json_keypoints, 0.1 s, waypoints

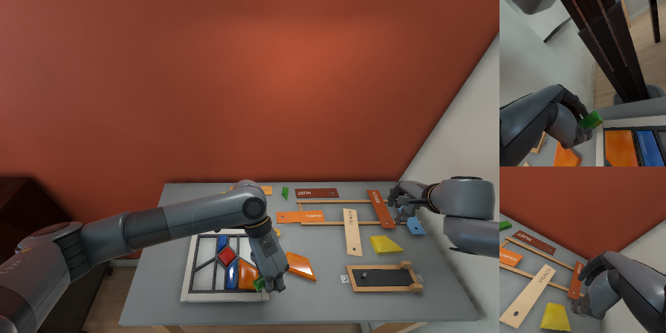R 520 -380 154, 0 0 -100, 98 -18 0, 37, tips 17 20 123, 26 73 124, 6 73 124, -13 40 67. L 349 -24 84, -5 -4 -100, 84 54 -6, 18, tips 17 -30 123, 25 -64 125, 6 -64 125, -13 -42 56. Base. Camera 132 4 683, 71 4 -70, 5 -100 0
{"right": {"points": [520.6, -379.7, 273.6, 492.5, -374.7, 153.6, 548.3, -385.0, 153.5], "thumb": [16.5, 19.9, 123.4], "index": [25.9, 72.8, 124.2], "middle": [5.6, 73.3, 124.4], "ring": [-13.1, 40.5, 66.8]}, "left": {"points": [354.4, -19.0, 204.1, 364.5, -14.1, 83.2, 333.0, -34.6, 85.5], "thumb": [16.6, -29.6, 123.4], "index": [25.0, -63.8, 124.5], "middle": [5.6, -63.6, 124.8], "ring": [-13.5, -42.2, 56.4]}, "base": [0.0, 0.0, 0.000]}

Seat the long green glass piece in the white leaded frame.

{"right": {"points": [521.2, -380.1, 273.9, 492.6, -375.3, 154.0, 549.5, -385.2, 153.9], "thumb": [16.6, 20.0, 123.4], "index": [26.0, 72.9, 124.2], "middle": [5.6, 73.4, 124.4], "ring": [-13.1, 40.5, 66.9]}, "left": {"points": [361.3, 11.8, 203.7, 362.1, 11.0, 83.2, 346.9, -5.9, 85.4], "thumb": [18.2, -44.1, 119.3], "index": [24.6, -57.3, 122.6], "middle": [5.6, -55.9, 121.9], "ring": [-13.4, -42.2, 56.3]}, "base": [0.0, 0.0, -0.001]}
